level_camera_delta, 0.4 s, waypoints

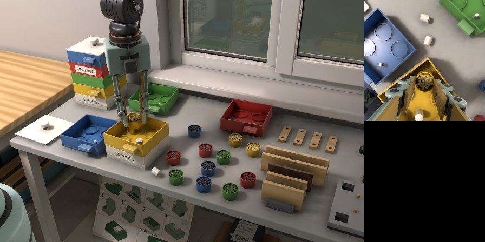R -165 633 1064, 0 100 0, 97 0 26, 40. Base. Camera 739, -2 52 85, 100 3 0

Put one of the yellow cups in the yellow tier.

R500515500500500500497 B500500500
